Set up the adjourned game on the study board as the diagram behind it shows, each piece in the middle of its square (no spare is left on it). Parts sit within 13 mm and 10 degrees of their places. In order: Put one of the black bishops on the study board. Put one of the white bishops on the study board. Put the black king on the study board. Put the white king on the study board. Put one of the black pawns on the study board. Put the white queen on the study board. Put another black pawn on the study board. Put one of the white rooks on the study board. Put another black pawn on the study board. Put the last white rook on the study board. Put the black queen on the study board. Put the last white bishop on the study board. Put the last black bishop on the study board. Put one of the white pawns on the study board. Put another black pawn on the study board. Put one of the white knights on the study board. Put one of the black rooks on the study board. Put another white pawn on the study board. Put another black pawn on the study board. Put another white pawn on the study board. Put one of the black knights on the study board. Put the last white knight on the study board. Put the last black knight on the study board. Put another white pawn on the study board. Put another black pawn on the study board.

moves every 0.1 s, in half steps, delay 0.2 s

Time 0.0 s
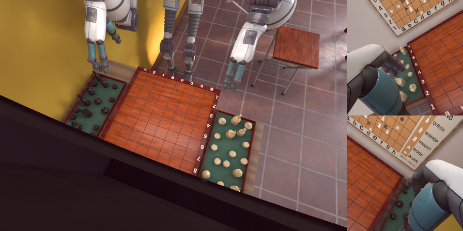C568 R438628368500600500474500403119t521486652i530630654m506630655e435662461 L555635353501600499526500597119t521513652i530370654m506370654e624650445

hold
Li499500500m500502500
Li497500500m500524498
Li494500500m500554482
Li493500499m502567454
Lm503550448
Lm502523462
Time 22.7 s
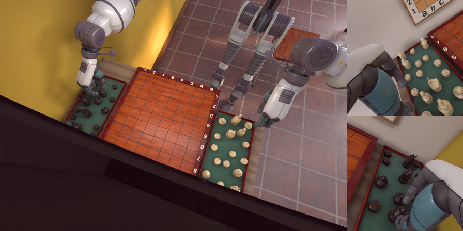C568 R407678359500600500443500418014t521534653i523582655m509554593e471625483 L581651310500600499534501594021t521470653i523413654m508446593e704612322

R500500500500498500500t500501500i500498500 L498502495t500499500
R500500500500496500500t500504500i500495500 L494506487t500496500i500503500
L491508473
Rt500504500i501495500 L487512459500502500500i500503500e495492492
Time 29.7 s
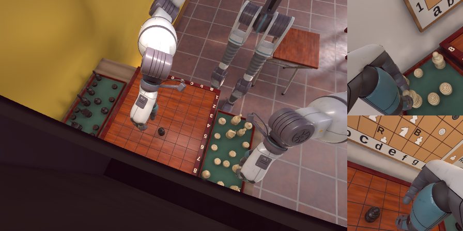C568 R465661314500600500440500420014t521534653i523582655m509554592e484637445 L560668269500600499544501590000t521458653i525428655m508446584e685615316

R394492544500506500500 L432484592501504498500e439524503
R394498546 L431490594e437528504
R392500546500504500500 L431494594500502500500e433530508
R394502546500506500500 L431496594500502500500e431530509
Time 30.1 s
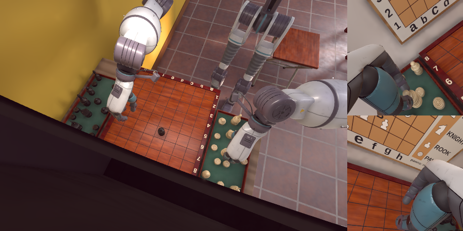C568 R446659322500600501437501422014t521534653i523582655m509554592e478632453 L548665284500600499545501589001t521458653i525428655m508445583e674619316

R394498544499506502500 L432496592500504500500e428528512
R394504544499506502500 L432500592e424528515
R394504544499506502500 L431502594e420528520
R394504546498506499500 L431500594500502500500e418526521
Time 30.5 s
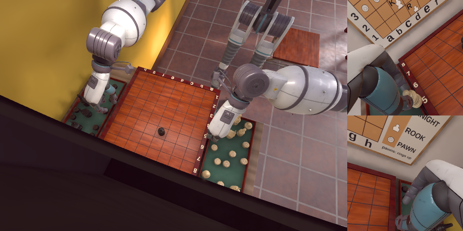C568 R425660331500600501434501425014t521534653i523582655m509554592e473627459 L535664303500600499547501588001t521458653i525428655m508445583e660626319

R395504547500506500500 L432504592501504498500e418526525
R398508546 L435506591e419524528
R407502538499504502500 L438502582500502500500e426520528
R420502532499504502500 L449502569e438514524
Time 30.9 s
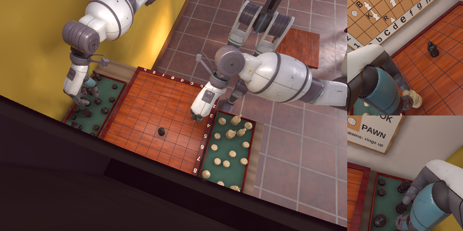C568 R404661340501600501431501427014t521534653i523582655m509554592e469622462 L521665322500600499548501588001t521458653i525428655m508445583e643631324

R444506526 L464504551500502500500
R462502516499502502500 L477504534
R480500508 L487502519
hold
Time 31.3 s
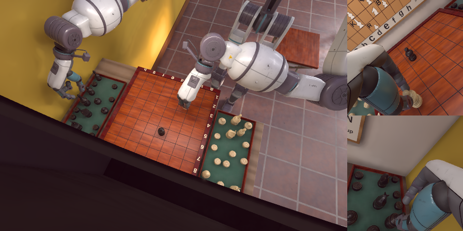C568 R388661347501600500430501429014t521534653i523582655m509554592e466619462 L511665335500600499549501587001t521458653i525428655m508445583e633633328

R500500500
hold
hold
R500512500 L498506499
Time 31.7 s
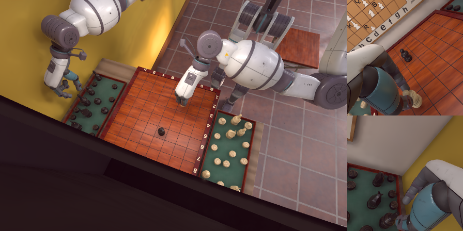C568 R387661347500600500430500429014t521534653i523582655m509554592e466619462 L510666336500600499549501587001t521458653i525428655m508445583e632633328

R500522500 L499512497
R502536501 L499518497
R500540500 L499520496
R500538500 L499518497
